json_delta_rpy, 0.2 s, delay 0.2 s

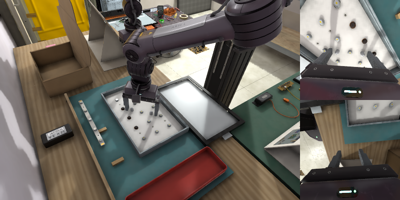R 412 -90 120, 0 0 -100, 99 11 0, 52. L 486 156 35, 0 0 -100, 78 -62 0, 106. Base. Camera 680 616 593, -31 -63 -71, -90 43 2

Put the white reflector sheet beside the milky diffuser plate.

{"left": {"position": {"x": 0.0, "y": 0.6, "z": -0.1}, "grip": 0.60}}
